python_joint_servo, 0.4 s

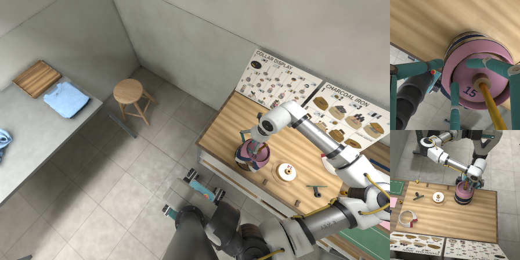R joints 110 37 -101 111 -77 85 -21, 426 -59 201, -1 1 -100, 5 -100 -1, 42, tips 0 -28 199, 23 14 200, -24 13 199. Torso joints 337. Base. Camera 64 26 1037, 29 21 -93, 58 -82 0
arm.servo_j([1.914, 0.641, -1.754, 1.929, -1.338, 1.481, -0.362])
arm.gripper.move(0.042)
arm.move_thumb(0.000, -0.028, 0.199)
arm.move_index(0.023, 0.014, 0.200)
arm.move_middle(-0.024, 0.013, 0.199)
torso.move(0.337)
base.move(0.000, 0.000, 0.000)

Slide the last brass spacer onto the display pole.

arm.servo_j([2.054, 0.630, -1.665, 1.844, -1.176, 1.631, -0.407])
arm.move_middle(-0.023, 0.013, 0.199)
